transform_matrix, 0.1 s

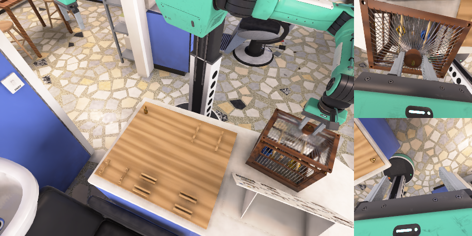R 475 -348 468, 0 0 -100, 0 -100 0, 110. L 233 688 308, -1 0 -100, 11 -99 0, 36. Base. Camera 840 585 930, -44 -39 -81, -65 76 -2
right matrix: 1.000 -0.001 -0.003 0.475 -0.001 -1.000 -0.001 -0.348 -0.003 0.001 -1.000 0.468; gripper: 0.110
left matrix: 0.994 0.111 -0.007 0.233 0.111 -0.994 0.004 0.688 -0.007 -0.004 -1.000 0.308; gripper: 0.036
base: 0.000 0.000 0.000

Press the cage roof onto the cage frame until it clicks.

right matrix: 1.000 -0.001 -0.002 0.475 -0.001 -1.000 0.000 -0.347 -0.002 0.000 -1.000 0.468
left matrix: 0.994 0.111 -0.007 0.234 0.111 -0.994 0.004 0.688 -0.007 -0.004 -1.000 0.305; gripper: 0.000
